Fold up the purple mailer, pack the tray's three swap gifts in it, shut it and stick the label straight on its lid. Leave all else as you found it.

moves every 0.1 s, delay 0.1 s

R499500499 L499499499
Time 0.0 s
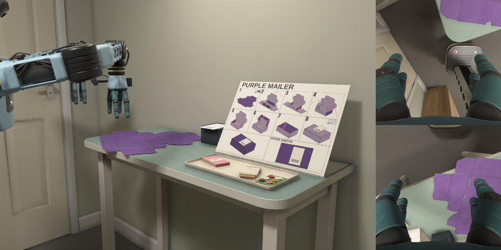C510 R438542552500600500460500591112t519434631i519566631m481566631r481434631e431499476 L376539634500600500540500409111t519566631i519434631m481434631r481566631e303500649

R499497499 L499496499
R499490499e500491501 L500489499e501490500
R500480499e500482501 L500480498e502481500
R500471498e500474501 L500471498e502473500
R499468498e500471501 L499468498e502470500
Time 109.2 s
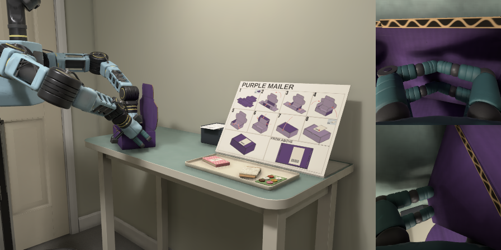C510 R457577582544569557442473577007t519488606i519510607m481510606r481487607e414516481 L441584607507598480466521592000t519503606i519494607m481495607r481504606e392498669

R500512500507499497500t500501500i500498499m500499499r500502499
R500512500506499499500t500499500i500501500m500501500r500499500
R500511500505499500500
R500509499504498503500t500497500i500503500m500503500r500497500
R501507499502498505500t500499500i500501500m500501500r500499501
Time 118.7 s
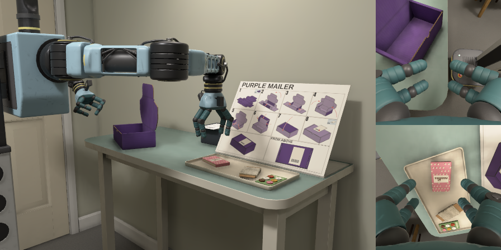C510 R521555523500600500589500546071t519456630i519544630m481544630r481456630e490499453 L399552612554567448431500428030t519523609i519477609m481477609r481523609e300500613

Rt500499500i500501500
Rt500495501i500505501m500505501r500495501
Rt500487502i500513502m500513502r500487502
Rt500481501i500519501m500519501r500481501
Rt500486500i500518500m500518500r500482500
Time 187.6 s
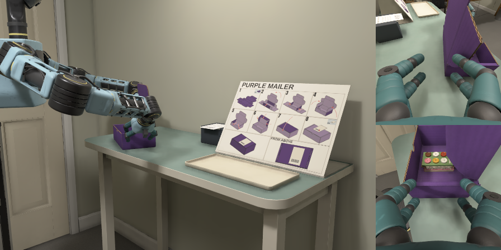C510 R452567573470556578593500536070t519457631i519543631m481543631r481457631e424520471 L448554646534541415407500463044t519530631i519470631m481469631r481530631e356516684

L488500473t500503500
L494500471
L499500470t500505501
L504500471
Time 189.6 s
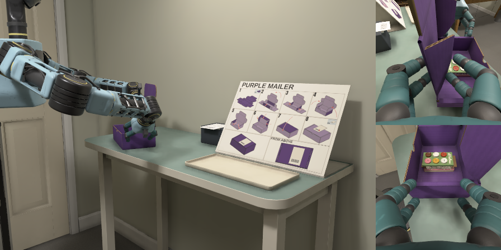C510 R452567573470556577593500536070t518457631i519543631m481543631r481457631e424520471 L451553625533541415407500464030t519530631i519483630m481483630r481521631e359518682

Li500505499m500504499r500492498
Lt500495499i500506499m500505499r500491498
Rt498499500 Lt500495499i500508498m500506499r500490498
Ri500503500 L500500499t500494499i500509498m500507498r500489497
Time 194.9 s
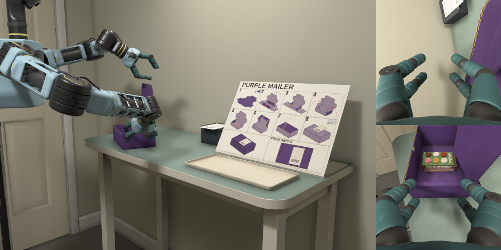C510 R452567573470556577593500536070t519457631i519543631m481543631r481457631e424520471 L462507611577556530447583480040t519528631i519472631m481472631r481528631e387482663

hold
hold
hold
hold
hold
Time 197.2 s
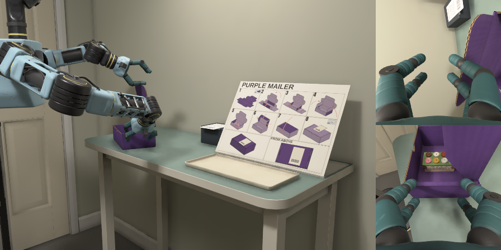C510 R452567573470556577593500536070t519458632i519543631m481543631r481457631e424520472 L455512604585541533461591485036t519524630i519472631m481472631r481524630e390484660

L477521492504500488500t500509501r500509501
Rt498496500 L480525493504499490500t500511502r500511502
Ri500502499 L483529494503499492500t500513502r500513502e512511483
Rt498495500 L487529495t500513502r500514502
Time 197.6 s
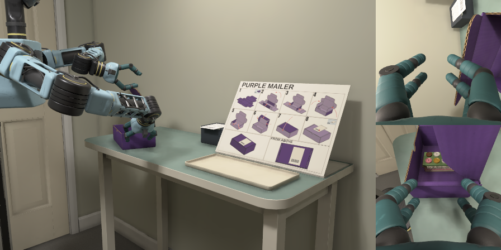C510 R452567573470556577593500536070t519459631i519545631m481543631r481457631e424520472 L446516601589529534473596489034t519522630i519472631m481472631r481522630e393486657

Rt498495500 L488526496502500497500t500510501r500510501
L491519497
Ri500503500 Lt500497499i500506499m500506499r500495499
Lt500487497i500515496m500516496r500481496
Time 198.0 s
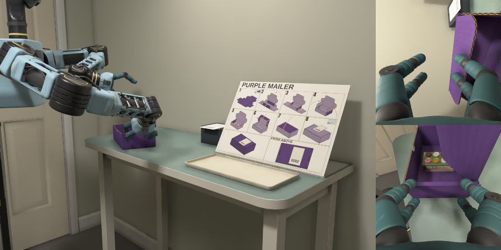C510 R452567573469556577593500537070t519457631i519543630m481543631r481457631e424520472 L442524599590524535477597491045t519533632i519472631m481472631r481533632e396490653

Lt500479495i500527491m500527491r500469491
Ri500503501 Lt500480494i500526490m500525490r500470489
Lt500509503i500488503m500487503r500510502
Lt500518505r500520506
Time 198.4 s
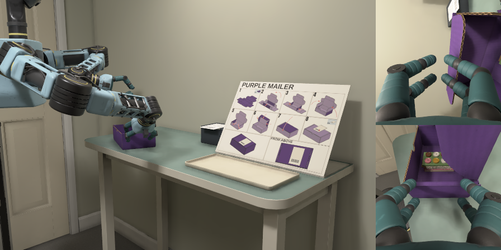C510 R453567573470556577593500537070t519457631i519543631m481543631r481457631e424520472 L442525599590524535477597491000t519511626i519496624m481494624r481507625e396490653

Rt497496500
Lt500506501
hold
Ri500504500 L501495501499500501500t500498500
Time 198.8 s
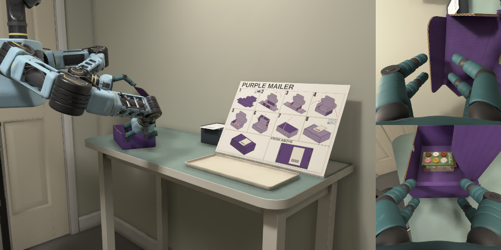C510 R453567573470556577593500536070t519457631i519542631m481543631r481457631e424520471 L442525599590524535477597492039t519530631i519474631m481473631r481527631e396490653

Rt498497500 L503487502499500503500
L506477503498500505500
L508470504498500506500
L511467505497500507500e490483511
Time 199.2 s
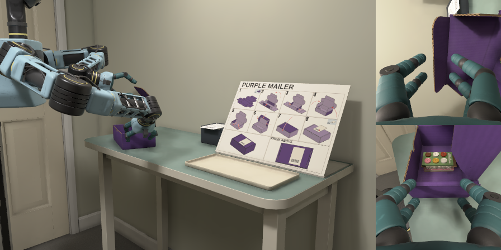C510 R453567573470556577593500536070t519457631i519543631m481543631r481457631e424520471 L443521600589528535474596490039t519528631i519472631m481472631r481528631e394488655

L514468506497500506500
L517474507498500505500
Ri500504500 L519484508
L521493508499500502500
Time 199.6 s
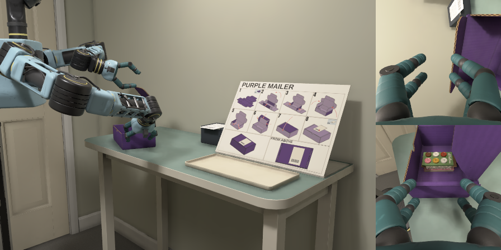C510 R452567573470556577593500536070t519457631i519543631m481543631r481457631e424520471 L446513601588534534468594488039t519528631i519472631m481472631r481528631e392484657

L520498508
L517503507
Ri500505500 L511507505
L502511502500501499500
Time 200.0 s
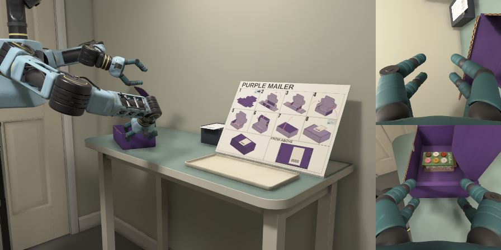C510 R452567573470556577593500536070t519457631i519543631m481543631r481457631e424520471 L453511604587536534466593487039t519528631i519472631m481472631r481528631e391485659

L494513498501501497500
L487515496502500495500e504504496
L482516493503500493500e507504490
L480518492503500493500t500501500
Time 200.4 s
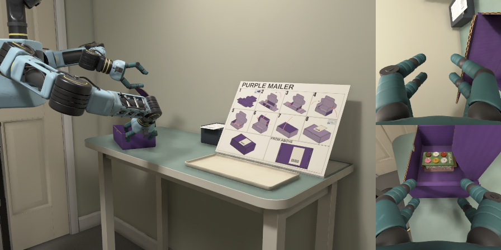C510 R452567573470556577593500536070t519457631i519543631m481543631r481457631e424520471 L452514603588533534469594488038t519527631i519472631m481472631r481527631e391486659

L480520492503500493500
L484518494502500494500t500502500
L490513497r500502500
hold
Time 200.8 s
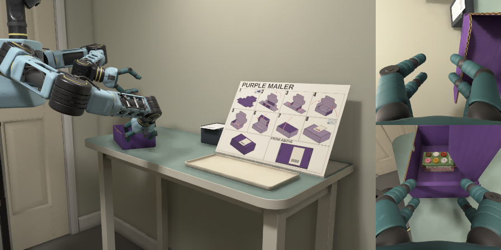C510 R452567573470556577593500536070t519457631i519543631m481543631r481457631e424520471 L446520601590525535476597491038t519527631i519472631m481472631r481527631e394488656

Lt500503500
Ri500505501 Lr500503500
hold
hold
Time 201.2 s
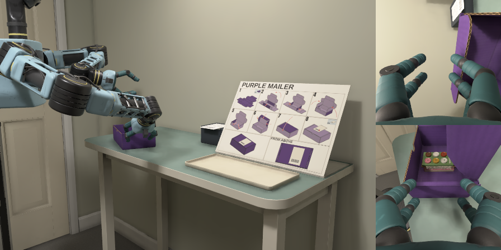C510 R452567573470556577593500536070t519457631i519543631m481543631r481457631e424520471 L445521600591524535478597491039t519528631i519472631m481472631r481528631e394489655

Rt497497500i500505500 L504491502498500505500
L508482503496500510500
L515477506494500515500t500502500
L521479508493500518500
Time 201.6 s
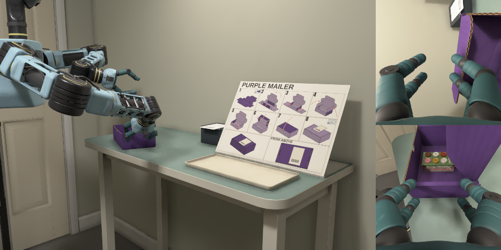C510 R452567573470556578593500536070t519457631i519543632m481543631r481457631e424520471 L445519601589528535474596490040t519528631i519472631m481472631r481528631e394488656

L527487511492500520500r500500501e490492513
L532495513492500521500r500499500
L533502514491500522500t500499500
L532508513491500521500
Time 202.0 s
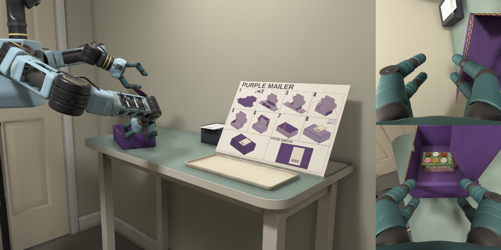C510 R452567573470556578593500536070t518457631i519543631m481543631r481457631e424520471 L454515604580551532452586482041t519530631i519472631m481472631r481529631e391486660

Ri500506500 L526517511491501519500
L520524509493501517500
L514528506494501515500t500500501
Rt498497500 L510528505495500512500
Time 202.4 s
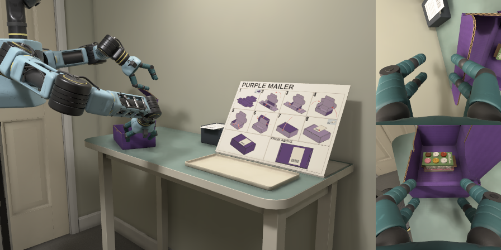C510 R452567573470556578593500536070t518457631i519543631m481543631r481457631e424520471 L461519607568568527436573475039t519528631i519472631m481472631r481528631e391488660

Ri500506499 L506523503497500508500t500501501
L501518501r500501501
L496511499
L491507497
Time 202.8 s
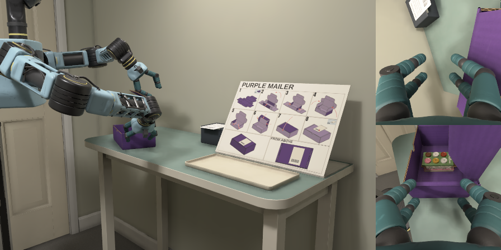C510 R452567573470556577593500536070t519457631i519543631m481543631r481457631e424520471 L463527608560577523428564472039t519528632i519472631m481472631r481528631e392492660

Ri500506500 L487505496e499499501
L484505494t500500499e499498501
L481506493
L478507492
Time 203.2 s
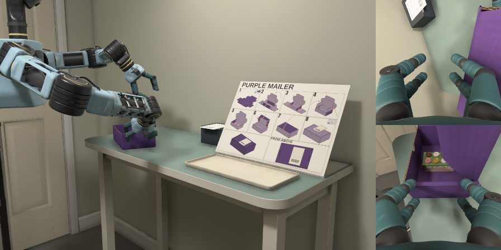C510 R452567573470556577593500536070t519457631i519543631m481543631r481457631e424520471 L459529606560577524429564472039t519528631i519472631m481472631r481528632e391492661

L477509492r500500499
L476510491
L478512492
L481512493t500502501
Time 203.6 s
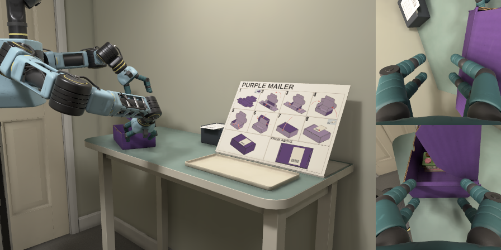C510 R452567573470556577593500536070t519457631i519543631m481543631r481457631e424520471 L453531604560576523429565472038t519527630i519472631m481472631r481527631e391493661

Ri500505501 L487509495r500502500
L492506497
Lt500502500
hold
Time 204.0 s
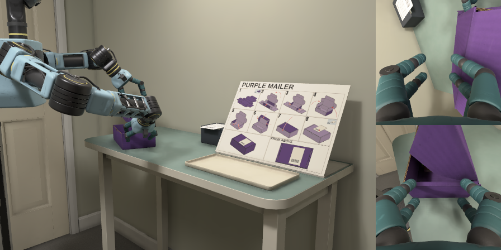C510 R452567573470556577593500536070t519457631i519543631m481543631r481457631e424520471 L448534602560576523429564472039t519527631i519472631m481472631r481528631e391494661

Ri500506500 Lr500501501
Rt498498501 Lt500502500
L500501500
hold
L500497500500500498500
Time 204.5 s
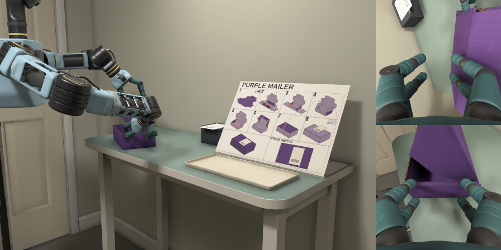C510 R452567573470556577593500536070t519457631i519543631m481543631r481457631e424520471 L448534602560577524429564472039t519528631i519472631m481472631r481528631e391494661

L500490500501500496500
L500482500503500492500
L498476500504500490500e500487498
Rt497497500 L496473499505500487500t499502501e500483497
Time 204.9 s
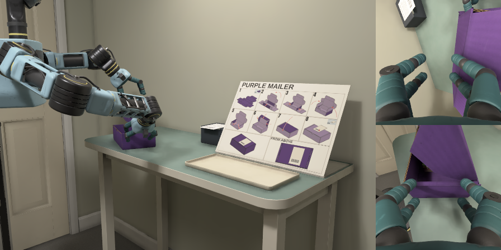C510 R452567573470556577593500537070t519457632i519543631m481543631r481457631e424520471 L448531602564573525432568474040t519528631i519472631m481472631r481528631e391492661

L494472498506500485500
L493473498506500484500
L492476497506500485500t500499500r500500499
Rt498497499 L493481498505500488500
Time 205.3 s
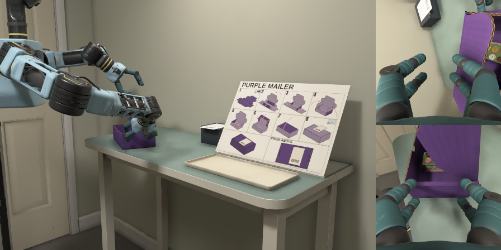C510 R452567573470556577593500536070t519457632i519543631m481543631r481457631e424520471 L446523601573562528442578477041t518530632i519472631m481472631r481528631e391488660

hold
Lt501499499
L500499500
hold
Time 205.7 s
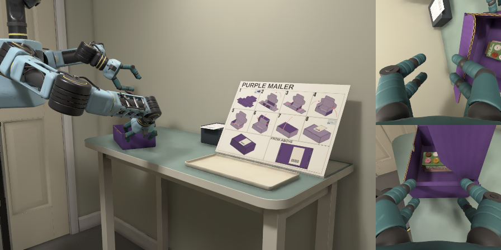C510 R452567573470556578593500536070t519457631i519543631m481543631r481457631e424520471 L445518601579553531450585481040t518529631i519472631m481472631r481528631e391486659

hold
L501501501502500495500
L500502501503500491500
L496509499504500488500
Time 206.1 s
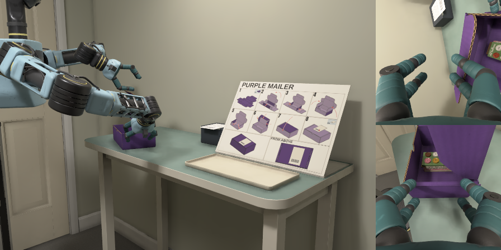C510 R452567573470556578593500536070t519457631i519543631m481543631r481457631e424520471 L445518601581550532454587482040t519528631i519472631m481472631r481528631e392486659

Rt497497501i500505499 L490515497505500488500
L487521495504500489500
L487523495504500490500r500500501
Ri500505500 L490524496t500500501e508509488
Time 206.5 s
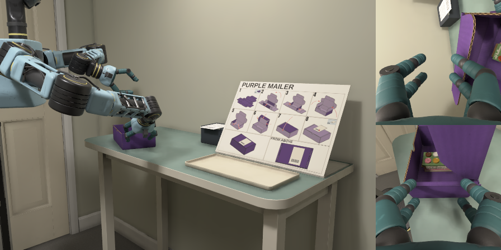C510 R452567573470556577593500536070t519457631i519543631m481543631r481457631e424520471 L442522600586539533464592486039t519528631i519472631m481472631r481528630e393488657

L492524497
L495524499500500501500
L498523499498500505500
L499521500496500510500t499502500
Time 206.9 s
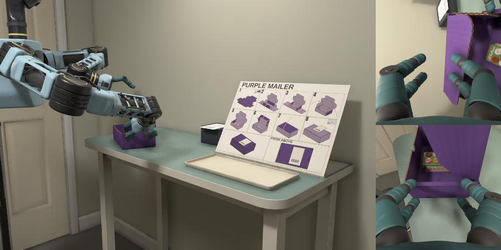C510 R452567573469556577593500537070t518457631i519543631m481543631r481457631e424520472 L440529598587535534467594487037t519526631i519472631m481472631r481526631e395491654

L499521500494500514500r500503500
Rt498496500 L499521501493500518500t499504501r500504501
Re500500500 L499521501492500520500t500505501e494508510
L500523501492500522500r500505501e494509512
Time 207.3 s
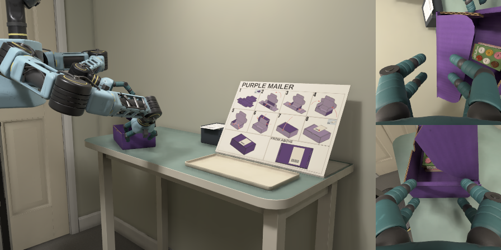C510 R452567573470556577593500537070t519457631i519544631m481543631r481457631e424520472 L439536598579552531451585481038t518526631i519472631m481472631r481526631e394495656

L499524501491500523500e494508510
L500525501491500524500t500504500r500505500
Ri500504501 L500525500490500525500
L500525500490500525500
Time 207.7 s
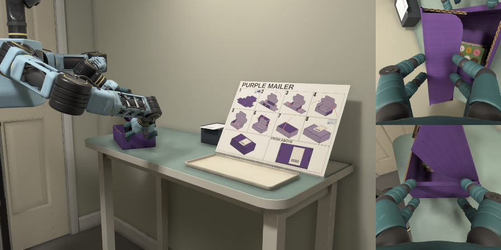C510 R452567573470556577593500536070t519457631i519543631m481543631r481457631e424520472 L438544598563573525432568474043t518531631i519471631m481471631r481530631e392498659

L501524501490500525500
L501522501490500525500t500499500r500500501
L502519501490500524500
L502514501492500518500t500498500r500499501
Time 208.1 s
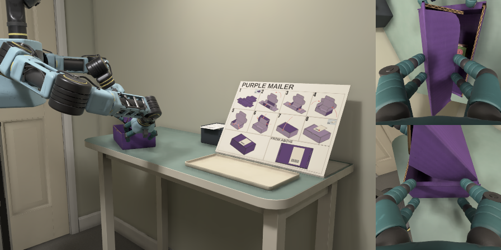C510 R452567573470556578593500536070t519457631i519543632m481543631r481457631e424520471 L437551597541590517416544468044t518531631i519471631m481471631r481532632e391502661

Ri500505500 Lt500497500m500501500r500498500
Rt498496499 Li500502500r500496500
Lt501495500i500503500m500502500r500495499
Ri500505499 Lr500494499
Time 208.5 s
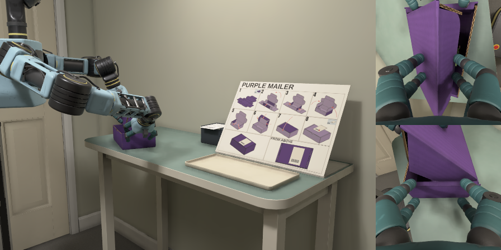C510 R452567573470556578593500536070t519457631i519543632m481543631r481457631e424520471 L437553597533593513413536466045t518531631i519470631m481470631r481532632e391503661

Lt501495500m500503500r500494499
L500503501t500495499i500504500r500494499
L497506500500500500500t500495499r500494499
Rt498497501 L494509499t500497499i500503500m500502500r500496499
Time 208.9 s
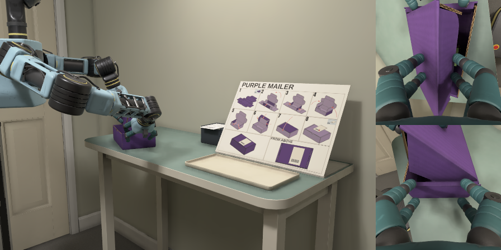C510 R452567573470556578593500536070t519457630i519543631m481543631r481457631e424520471 L437553597533593513413536466043t519529632i519470631m481470631r481530631e391503661

L493511498
L493511498499500501500
L494511498499500503500t499498499
L494511498497500506500t499500499i500501499m500500499r500500499
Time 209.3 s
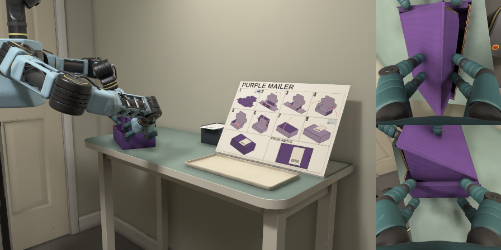C510 R452567573470556577593500536070t519457631i519543631m481543631r481457631e424520472 L435556596533594513413535466043t519529631i519470631m481470631r481529631e391505661

Ri500505501 L494511498496500510500t499501499i500501499e500504499
L494510498495500513500t500503499i500499499m500498499r500502499e499504501
Rt497497500 L494510498494500516500t500504500i500499500m500498500r500503500e500505499
L494510498493500517500t500506501i500497500m500496500r500506501e500505499
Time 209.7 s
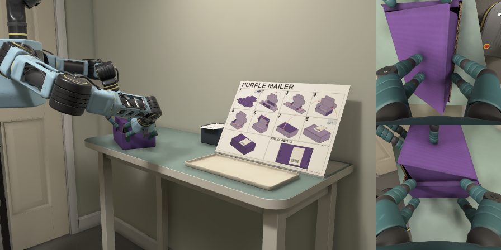C510 R453567573470556578593500536070t519457631i519543631m481543631r481457631e424520471 L432559596522597509409523465048t518531630i519467631m481467631r481531630e390506661

L495509498493500517500e500508498
L496508499494500515500t500504501i500497500m500496500r500505501e500508498
L497507499495500513500m500497500r500503500e500507498
L497506500496500509500
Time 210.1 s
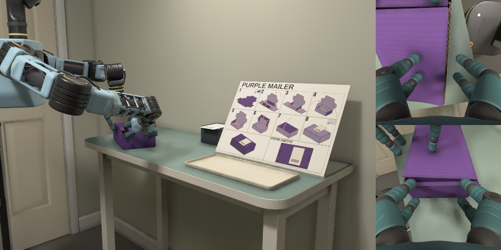C510 R452567573470556578593500536070t518457631i519543631m481543631r481457631e424520471 L431562595505600502407505464059t518537631i519462631m481462631r481536631e391508660

L498505500
L499504500
Li500502500m500501501
L500502500500500501500i500503500
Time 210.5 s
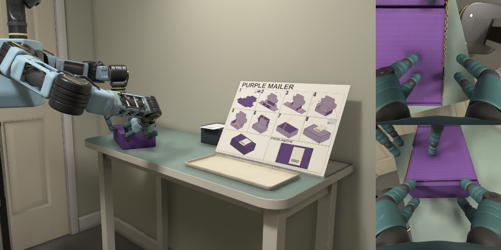C510 R452567573470556578593500536070t518457631i519543631m481543631r481457631e424519471 L430563595501600500407501464060t518537631i519461631m481461631r481537631e390509660

Rt498498500 Lm500502501
Lm500503500
Ri500506499
R499508500 L500500501m500504500
R499505500 L500497501
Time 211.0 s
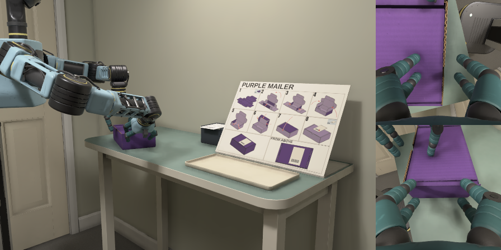C510 R452567573470556578593500536070t519457631i519543631m481543631r481457631e424519471 L430563595500600500407500464057t518537631i519463631m481461631r481537631e391509660

R499502500 L500491501t500495500i500505500m500507500r500495500
R499498500i500505500 L500482503500499500500
R499494498t499504500i500497500m500494500r500505500 L499476506500497500500t500490500i500510500m500510500r500490500
R500487490t500510500i500488500 L500476512500491500500t500497499i500504499m500504499r500496499
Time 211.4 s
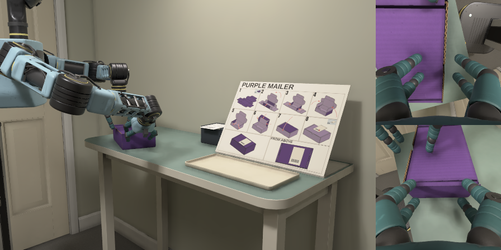C510 R453567573470557577593501536074t518456631i519546631m481542631r481458631e424519471 L430559596500600500407500463047t518532631i519468631m481468631r481532631e390508661

R502480481t501512500m500489500r500511500 L501481517500484500500t500488497i500519496m500519496r500481496
R507474473499500496500t501512500i500488500m500488500r500512500 L503487521500478500500t500495500i500505500m500505500r500495500
R514472471499500493500t501510500i500488500m500488500r500512500 L504492522500476500500i500503501m500504501r500496501
R523476479497500487500t500505500i500495500m500495500r500505500 L506495522500475500500t500495500i500507500m500508499r500492499
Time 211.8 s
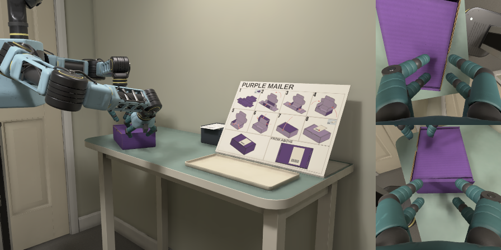C510 R454561567472558576593499536048t518469631i519533631m481532631r481468631e422516467 L431554600500600500414500448029t518523630i519478630m481478630r481522630e389506663

R531482491496500482500t500504500i500495500m500495500r500505500 L506496521500475500500t500485495i500522492m500523492r500477492
R536488503495501478500t500505499i500494499m500493499r500507499 L506496521501475500500t501500500i500499500m500499500r500501500
R538491510495501477500t500515496i500478494m500478494r500522493 L505496522501475500500i500493502e493495509
R539493512495502476500t500504499i500495499m500495499r500505499 L505496522501475500500t500509503
